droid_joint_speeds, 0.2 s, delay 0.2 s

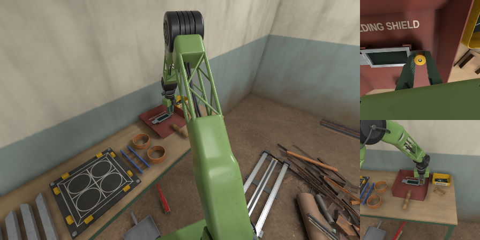R joints 5 45 97 0 38 141, 897 -72 843, 0 0 -100, 57 -82 0, 25. Torso joints 591. Base. Camera 20 166 1523, 73 -26 -64, -34 -94 0

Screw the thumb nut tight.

[0.01, 0.01, -0.02, 0.02, 0.03, 0.76, 0.62, 0.000, 0.000, 0.000, 0.00]
